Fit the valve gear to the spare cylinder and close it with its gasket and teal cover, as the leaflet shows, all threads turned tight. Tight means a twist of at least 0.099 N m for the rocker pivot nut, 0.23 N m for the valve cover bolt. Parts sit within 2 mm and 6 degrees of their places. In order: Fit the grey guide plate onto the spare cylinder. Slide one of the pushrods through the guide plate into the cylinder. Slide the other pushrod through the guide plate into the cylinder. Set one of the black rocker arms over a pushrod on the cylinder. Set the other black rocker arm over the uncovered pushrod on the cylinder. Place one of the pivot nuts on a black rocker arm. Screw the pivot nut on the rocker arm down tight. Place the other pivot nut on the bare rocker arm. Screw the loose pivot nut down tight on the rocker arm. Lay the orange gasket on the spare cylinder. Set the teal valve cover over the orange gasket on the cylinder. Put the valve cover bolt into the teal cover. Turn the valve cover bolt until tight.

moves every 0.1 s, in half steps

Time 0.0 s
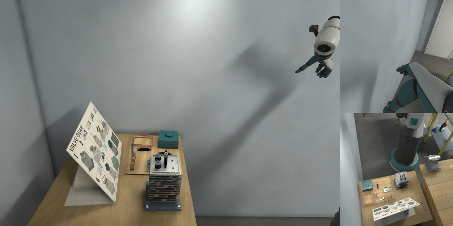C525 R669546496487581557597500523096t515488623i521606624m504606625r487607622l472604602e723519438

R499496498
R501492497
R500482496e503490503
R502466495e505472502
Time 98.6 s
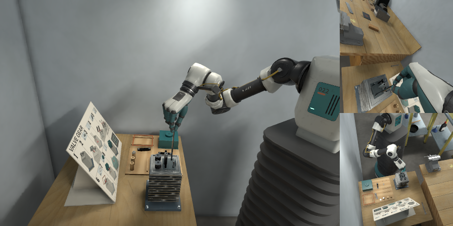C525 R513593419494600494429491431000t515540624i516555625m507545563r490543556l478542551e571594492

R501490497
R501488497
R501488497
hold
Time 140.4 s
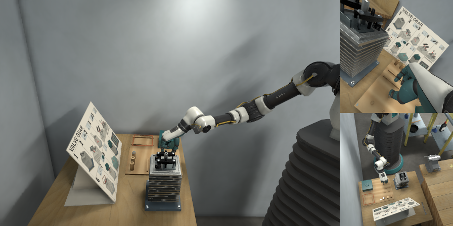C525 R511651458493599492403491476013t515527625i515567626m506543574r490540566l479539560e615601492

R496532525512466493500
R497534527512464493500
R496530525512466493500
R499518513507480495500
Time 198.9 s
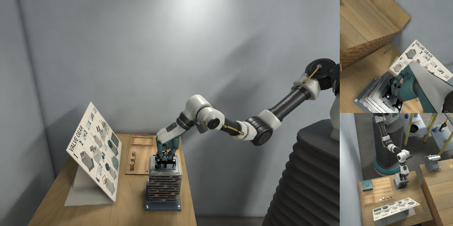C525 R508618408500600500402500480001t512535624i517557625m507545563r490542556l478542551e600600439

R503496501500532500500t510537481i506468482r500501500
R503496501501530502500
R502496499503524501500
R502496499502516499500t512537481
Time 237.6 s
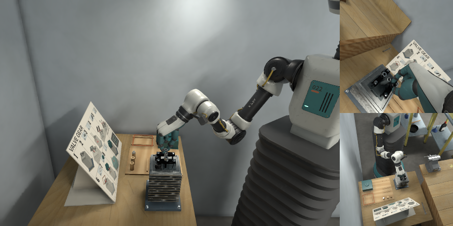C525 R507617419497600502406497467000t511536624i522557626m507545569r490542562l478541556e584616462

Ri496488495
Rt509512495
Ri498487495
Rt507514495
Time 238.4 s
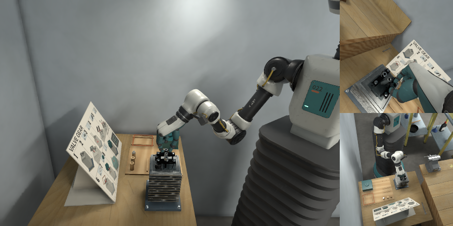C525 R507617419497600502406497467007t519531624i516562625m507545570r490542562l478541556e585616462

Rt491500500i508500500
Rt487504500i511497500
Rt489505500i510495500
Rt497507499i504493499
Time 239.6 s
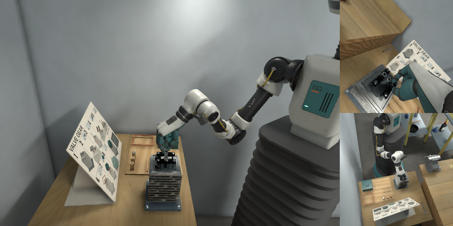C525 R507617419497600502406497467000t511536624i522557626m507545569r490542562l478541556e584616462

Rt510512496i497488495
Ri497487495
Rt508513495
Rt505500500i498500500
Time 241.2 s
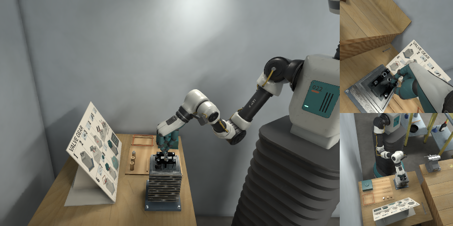C525 R507617419497600502406497467000t508538624i525556626m507545569r490542562l478541556e585616462

Rt511508497
Ri496490495
Rt510510496i495489495
Rt510511496
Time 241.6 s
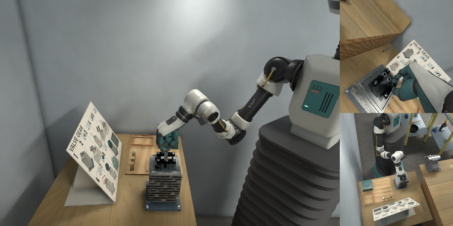C525 R507617419497600502406497467001t512535624i520558625m507545569r490542562l478541556e585616462

Rt510512495i497488495
Rt509514495
hold
Rt503499500i499502500
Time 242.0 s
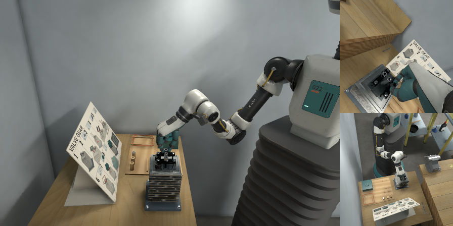C525 R507617419497600502406497467002t518534624i516558625m507545569r490542562l478541556e585616462

Rt502496500i499504500
Rt501496500i499504500
Rt496498500i504503500
Rt490501500i509500500
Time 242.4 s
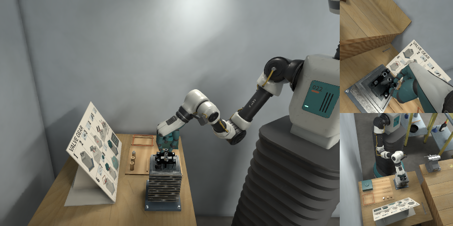C525 R507617419497600502406497467008t517531624i518563625m507545569r490542562l478541556e585616462

Rt487504500i512496500
Rt490506500i508494500
Rt498508499i502492499
Rt505511498i496489497
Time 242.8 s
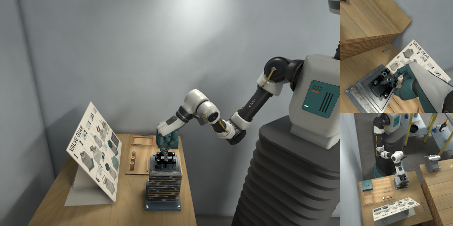C525 R507617419497600502406497467000t507538624i527556625m507545569r490542562l478541556e585616462

Rt509512497i494487495
Rt510507499i495491497
hold
Rt510508498i496491496
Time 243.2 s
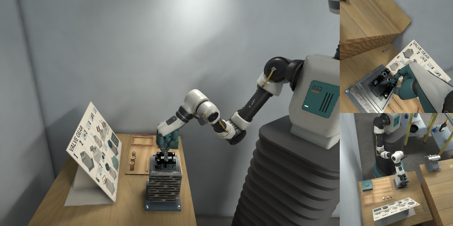C525 R507617419497600502406497467000t509538624i525556626m507545569r490542562l478541556e585616462

Rt510509497i495490496
Rt510510496i495489495
Rt511511496
Rt510512495i498488495
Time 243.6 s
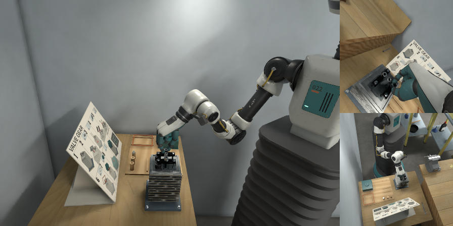C525 R507617419497600502406497467001t513535624i519558626m507545569r490542562l478541556e585616462

Rt509513495i498487495
Rt508514495
Rt504500500i498501500
Rt503497500i500504500
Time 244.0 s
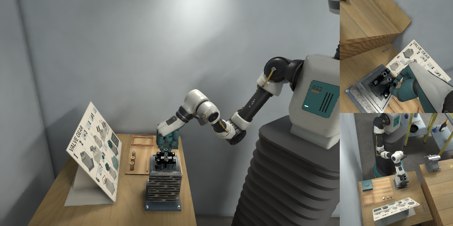C525 R507617419497600502406497467003t518533624i516559626m507545570r490542562l478541556e585616462

Rt502496500i500504500
Rt498497499i502503499
Rt492499500i507501500
Rt487503500i511498500
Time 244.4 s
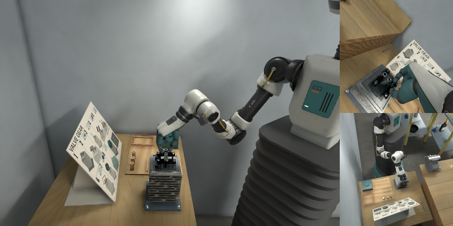C525 R507617419497600502406497467008t514530624i521562625m507545569r490542562l478541556e585616462

Rt488505500i511495500
Rt495507499i505493499
Rt503510499i498491498
Rt508512498i493487496
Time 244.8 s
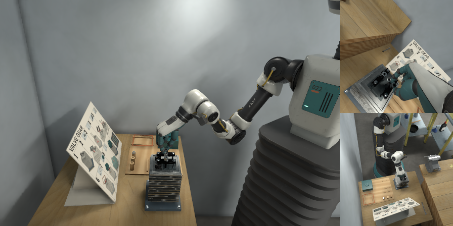C525 R507617419497600502406497467000t508538624i527555625m507545569r490542562l478541556e585616462

Rt510508499
hold
Rt510507498
Rt510508497i496490496
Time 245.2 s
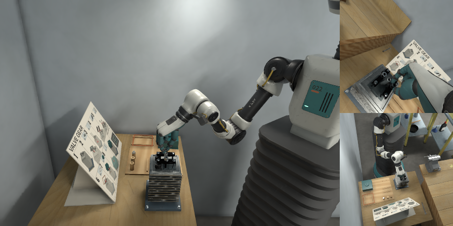C525 R507617419497600502406497467000t509538624i525556625m507545569r490542562l478541556e585616462

Rt510509497i495490496
Rt510510496
Rt510512495i496488495
Rt510513495i497488495
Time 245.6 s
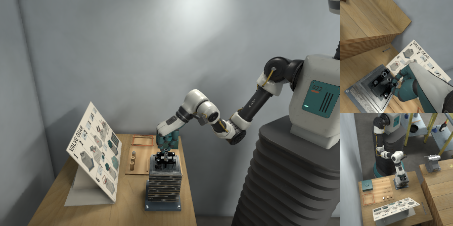C525 R507617419497600502406497467001t513535624i519558625m507545569r490542562l478541556e585616462

hold
Rt505501500i498500500
Rt503498500i499502500
Rt503496500i499504500
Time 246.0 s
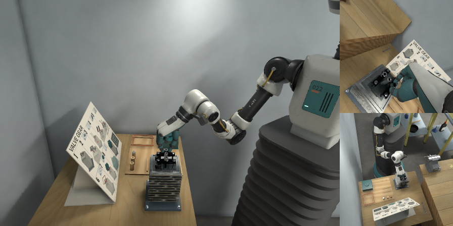C525 R507617419497600502406497467005t519533624i516560626m507545570r490542562l478541556e585616462

Rt500497499i500503499
Rt494498500i505502500
R502498499t489502500i510499500
Rt487505500i512496500
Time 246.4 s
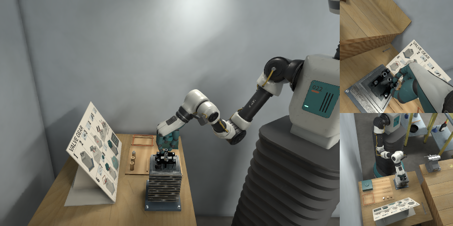C525 R507617419497600502406497467007t511531624i523561625m507545569r490542562l478541556e585616462

Rt492506500i508494500
Rt500508499i501492499
Rt507511498i495488497
Rt509512497i493487495
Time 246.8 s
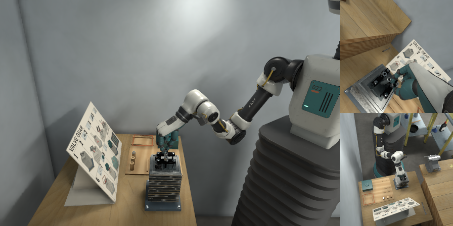C525 R507617419497600502406497467000t508539624i527555625m507545569r490542562l478541556e585616462

Rt510507499i495491497
hold
Rt510508498i496491496
Rt510509497i495490495
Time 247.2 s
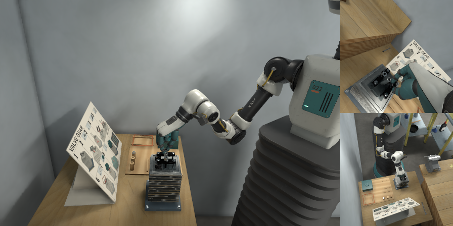C525 R507617419497600502406497467000t510537624i524557626m507545569r490542562l478541556e585616462

Rt510510496i495489495
Rt510511496i496488495
Rt509512495
Rt509513495i499487495
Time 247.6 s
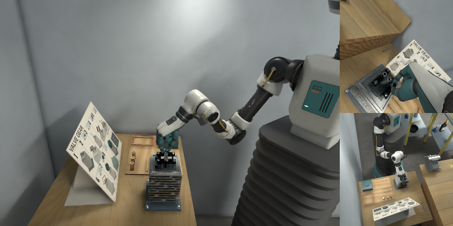C525 R507617419497600502406497467002t514535624i518558625m507545569r490542562l478541556e585616462

hold
Rt504499500i498501500
Rt503496500i498504500
Ri498504500
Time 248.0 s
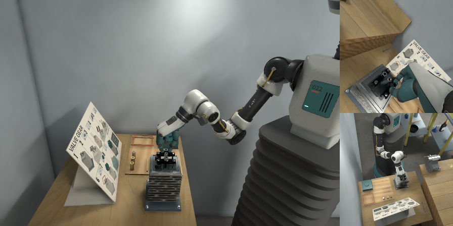C525 R507617419497600502406497467006t519532624i516561625m507545570r490542562l478541556e585616462

Rt497497500i503503500
Rt491500500i508500500
Rt487504500i512497500
Rt489506500i510495500
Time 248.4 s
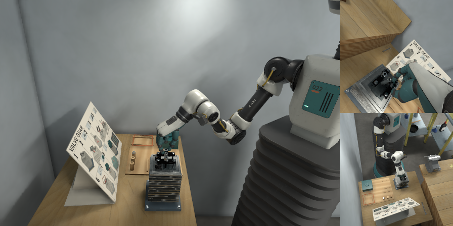C525 R507617419497600502406497467005t508532624i526560626m507545569r490542562l478541556e585616462

Rt496507499i503493499
Rt505510498i497490497
Rt509512498i493486496
Rt510508499i495490497
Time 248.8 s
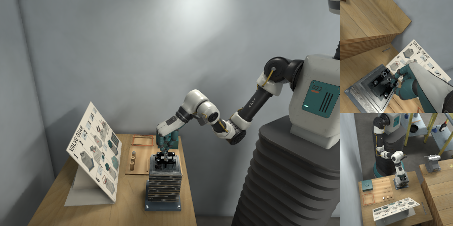C525 R507617419497600502406497467000t508539624i526555625m507545569r490542562l478541556e585616462

hold
Rt510508498i496491496
Rt510508497i495490495
Rt510509496
